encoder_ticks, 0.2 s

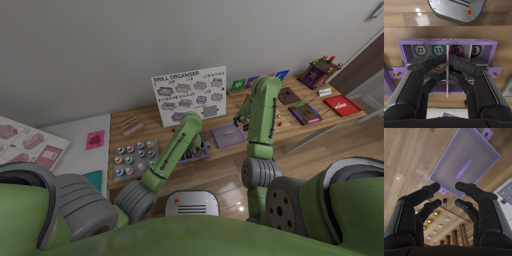R joints 11 -23 93 46 111 158 48, 469 -277 121, 0 0 -100, 61 79 0, 26, tips 18 -21 146, 18 21 147, -18 21 147, -18 -21 147. L joints -35 -39 88 59 54 -141 13, 362 -1 47, -1 1 -100, -23 97 1, 0, tips 19 5 146, 18 -7 146, -18 -7 146, -18 6 145. Torso joints 662. Base. Camera 101 -2 694, 53 -1 -85, -2 -100 0
2178,1791,3104,2574,3316,3841,2593,26,18,-21,146,18,21,147,-18,21,147,-18,-21,147,1647,1603,3054,2725,2666,449,2195,0,19,5,146,18,-7,146,-18,-7,146,-18,6,145,662,0,0,2048

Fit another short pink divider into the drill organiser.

2178,1792,3104,2573,3316,3841,2593,26,18,-21,147,18,22,147,-18,22,147,-18,-21,147,1648,1606,3040,2730,2656,462,2185,0,19,-22,128,18,32,117,-18,32,116,-18,-31,118,662,0,0,2048
